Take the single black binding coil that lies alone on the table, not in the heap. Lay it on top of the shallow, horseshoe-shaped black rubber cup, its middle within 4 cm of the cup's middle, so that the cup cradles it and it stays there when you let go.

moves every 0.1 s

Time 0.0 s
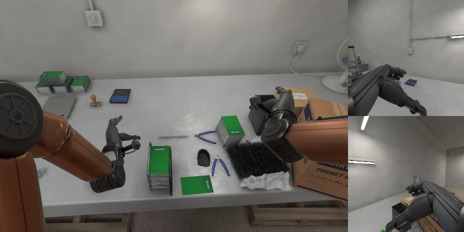C543 R569589366483551584585464539081t513490603i518589604m503590605r489590602e568527260 L458623367541549577571536439080t513510603i518411604m503411605r489410602e439542294

hold
Rm500499500
Ri498500500m500484499r500491501
Ri496500500m500463488r500464495
Ri496500500m501453468r502446473
Ri497500500m502464463r502457456
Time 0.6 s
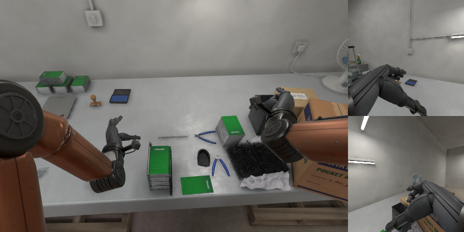C543 R569589366483551584585464539065t513490603i514589604m504545585r490543588e568527260 L458623367541549577571536439080t513510603i518411604m503411605r489410602e439542294

Rm501484473r502480460
Rm501496488
Rm500499494
Rt500501500i500499500m500500496r500500498
R495504503499498500500t500512501i500489501m500500497r500500499
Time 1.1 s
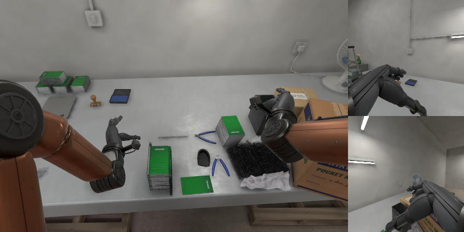C543 R569589366483551584585464539059t513491603i513587604m505537563r491534556e568527260 L458623367541549577571536439080t513510603i518411604m503411605r489410602e439542294

R487512508497494500500t500514501i500486501
R479519514496491499500t500514501i500485501
R474524518495489499500t500512500i500487500
R470527521494487499500t500513500i500487500
R468530522493485499500t500513500i500488500
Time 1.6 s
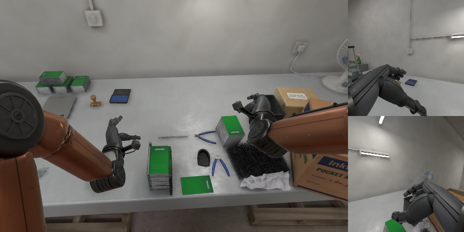C543 R556602374468559574575468558026t513512605i513565605m505537562r491534556e567529272 L458623367541550577571536439080t513510603i518411604m503411605r489410602e439542294

R467531523493485500500t500510500i500495500
R467531523493485500500t500499500i500498500
R466531523493485499500t501506498i501490498m500500499r500500499
R466531523494485499500t500501500i500499500m501500500
R467531522494485499500t501512498i501490498m500500499r500500499
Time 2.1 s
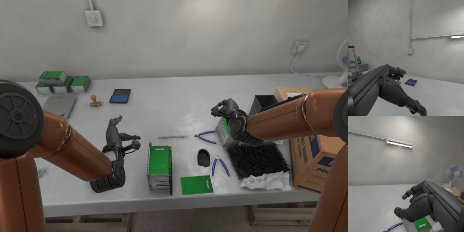C543 R537619387450567555555476580014t513520604i514557605m506537562r491534555e564539290 L458624367541550577571536439080t513510603i518411604m503411605r489410602e439542294

R468532522493485499500t499499501i499502501m500500501r500500501
R469534522493485499500t500507498i500493498m500500499r500500499
R470536521494485499500t499496501i499505501m500500501r500500501
R473539519494486500500
R475541517494486500500
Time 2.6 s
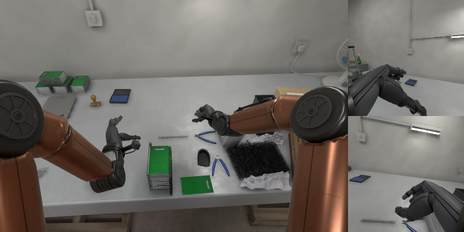C543 R521639397439573530531486594014t512521604i513557605m505537562r491534556e564555307 L458624367541550577571536439080t513510603i518411604m503411605r489410602e439542294

R477542516494487499500
R478543516494487499500
R479542515494487499500
R482540514495488500500
R484535512496490500500
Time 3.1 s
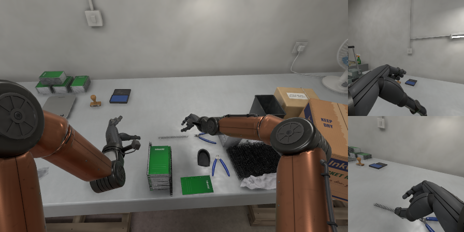C543 R509662405436576507507497600015t512520605i513558605m505537563r491534556e569585318 L458624367541550577571536439080t513510603i518411604m503411605r489410602e439542294

R487531510496491499500
R488525508497493499500
R490521507498494500500
R493513504498496500500
R498506502
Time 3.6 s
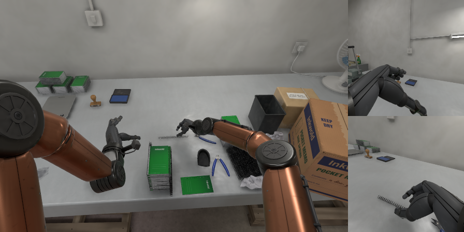C543 R504673408436577496496502600015t512520605i513558605m505537563r491534556e566608321 L458624367541550577571536439080t513510603i518411604m503411605r489410602e439542293

R499500500 L500499499
hold
hold
R500501501
R497507505
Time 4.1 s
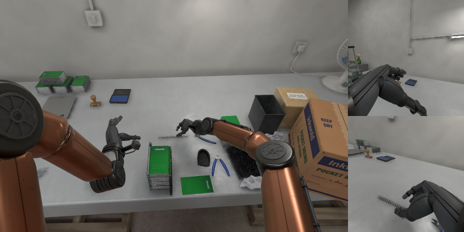C543 R504674408436577496497502600015t512520605i513558605m505537563r491534556e566608321 L458623367541550577571536439080t513510603i518411604m503411605r489410602e439542294

R494515508501499501500
R492520510
R493521509
R494519506
R495517502
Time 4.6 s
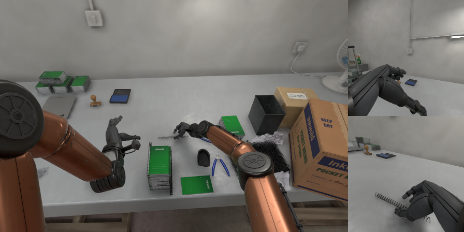C543 R501684413436576496496501600015t512520605i513558605m505537563r491534556e556621321 L458623367541550577571536439080t513510603i518411604m503411605r489410602e439542293

R496513501500500500500
R498509500
R499504500
R499503499
hold
Ri499501500
Rt499507500i499496500
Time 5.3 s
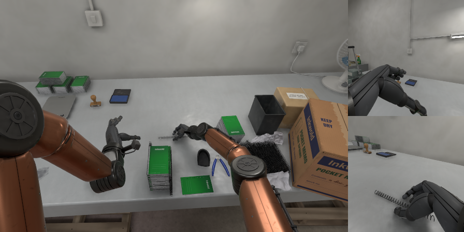C543 R500687413435576496496501600015t513520605i513558605m505537563r491534556e552625321 L458623367541549577571536439080t513510603i518411604m503411605r489410602e439542294

hold
hold
Rt499506500i500494500
Rt499505500
Rt499505500i500494500
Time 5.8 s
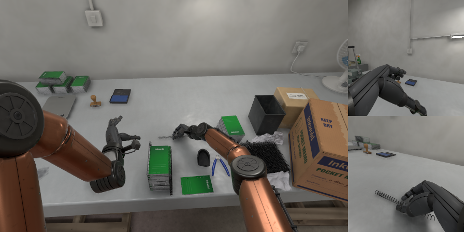C543 R500687413435576497496501600004t513529605i513553606m505537563r491534556e552625321 L458623367541549577571536439080t513510603i518411604m503411605r489410602e439542294

Rt499506500i500493500
Rt499506499i501493499
Ri501493499
Rt500505498i501494498m500500499r500500499
Rm500500498r500500498
Rm500500497r500500497
hold
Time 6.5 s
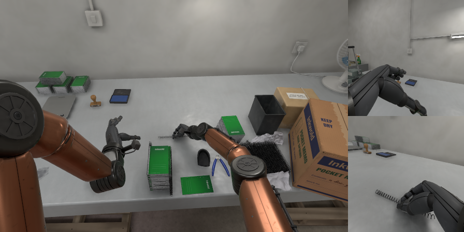C543 R500687413435576497496501600000t514531605i514550606m505537560r491534554e552625321 L458623367541549577571536439080t513510603i518411604m503411605r489410602e439542294

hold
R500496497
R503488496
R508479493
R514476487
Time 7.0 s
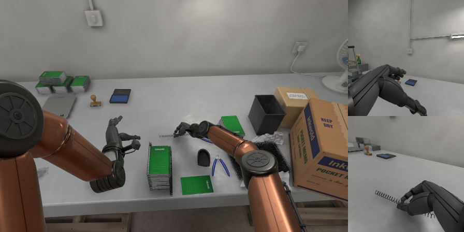C543 R502681411436576496496501600000t513531605i513550606m505537560r491534553e558619321 L458623367541550577571536439080t513510603i518411604m503411605r489410602e439542293

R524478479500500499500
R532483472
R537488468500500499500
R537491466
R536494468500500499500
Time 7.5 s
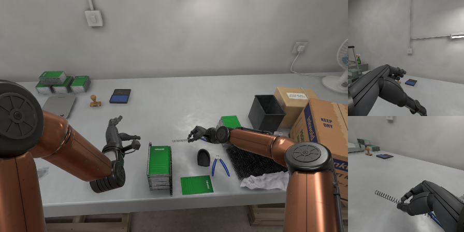C543 R520674395437578497496501600000t513531605i513550606m505537560r491534553e581602314 L458623367541549577571536439080t513510603i518411604m503411605r489410602e439542294

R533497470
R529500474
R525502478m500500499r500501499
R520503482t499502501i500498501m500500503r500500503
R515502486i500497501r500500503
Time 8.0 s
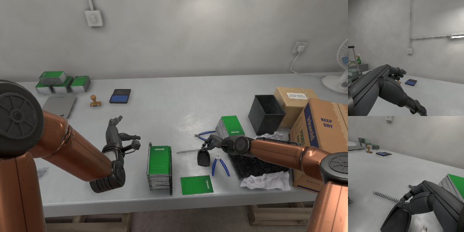C543 R533674383437578497496501600000t513535605i514546606m505536561r491534554e596598304 L458623367541550577571536439080t513510603i518411604m503411605r489410602e439542294

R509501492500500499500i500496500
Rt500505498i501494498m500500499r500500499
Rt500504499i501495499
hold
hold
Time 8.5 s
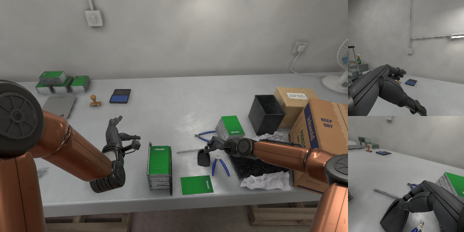C543 R535675382438578497497501600000t512535605i514544606m505536561r491534554e597597302 L458623367541550577571536439080t513510603i518411604m503411605r489410602e439542294

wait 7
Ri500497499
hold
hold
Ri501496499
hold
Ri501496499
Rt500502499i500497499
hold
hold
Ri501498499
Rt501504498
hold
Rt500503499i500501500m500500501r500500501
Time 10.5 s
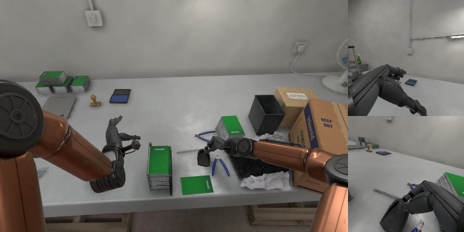C543 R535675382438578497497501600000t512533605i515542605m505536561r491534554e597598302 L458623367541550577571536439080t513510603i518411604m503411605r489410602e439542293

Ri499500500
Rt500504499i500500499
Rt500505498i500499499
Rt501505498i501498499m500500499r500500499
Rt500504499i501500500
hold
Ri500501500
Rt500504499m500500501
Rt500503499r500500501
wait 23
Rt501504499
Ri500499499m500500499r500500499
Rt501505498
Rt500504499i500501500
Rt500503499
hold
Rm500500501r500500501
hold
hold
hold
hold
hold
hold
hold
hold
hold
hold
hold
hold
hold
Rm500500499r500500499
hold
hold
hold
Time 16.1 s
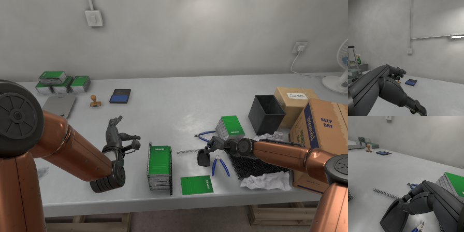C543 R535675382438578497497501600000t512533605i515542605m505536561r491534555e597598302 L458623367541550577571536439080t513510603i518411604m503411605r489410602e439542293

Rt501504499
Ri500500499
hold
hold
Rt500503499i500501500
hold
hold
Rm500500501r500500501
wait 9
R491501507500497500500
R483502515500494500500t500501499i500504501
R481503517499494500500t500493500i499511502
R485502514499495500500t500486499i498517501m500500501
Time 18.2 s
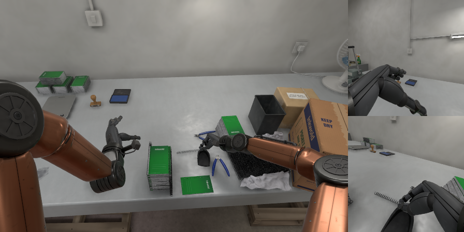C543 R530676386438578493490502600000t512532604i515544606m505536562r491534555e593603306 L458623367541550577571536439080t513510603i518411604m503411605r489410602e439542293

R491501507t500486500i498517500r500500501
hold
Rt500496500
Rt501499500i500501500
hold
Rt501501500
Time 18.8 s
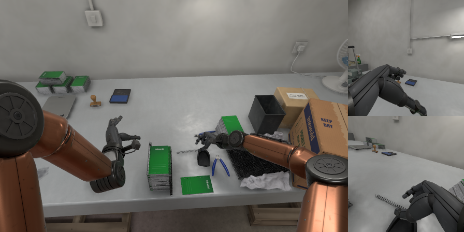C543 R528676388439578491488502599016t513519604i513560606m505536562r491534556e591605307 L458623367541550577571536439080t513510603i518411604m503411605r489410602e439542293

hold
Ri499499499
R499500500t500501500
R493505502
R486511504501499500500
R482515504
R483516503
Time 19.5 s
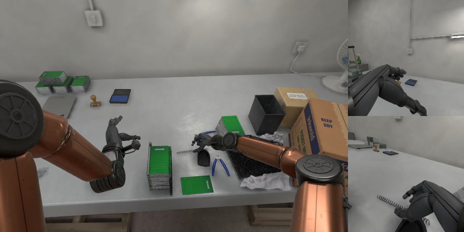C543 R522681390439578491487501599015t513520604i512559605m505536562r491534556e588609310 L458623367541550577571536439080t513510603i518411604m503411605r489410602e439542293

R487516502
R492515501500500499500
R495512500
R497509500500500500500
hold
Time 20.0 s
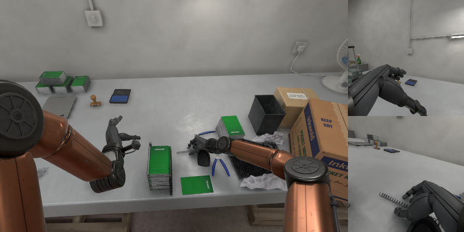C543 R518687391439579491487501599015t513520604i513558605m505536562r491534556e584614312 L458623367541549577571536439080t513510603i518411604m503411605r489410602e439542294

hold
hold
Rt499502500i500499500m500500499r500500499
R500501498m500500498r500500498
Rm500500497
Rt499502500i500498500r500500498
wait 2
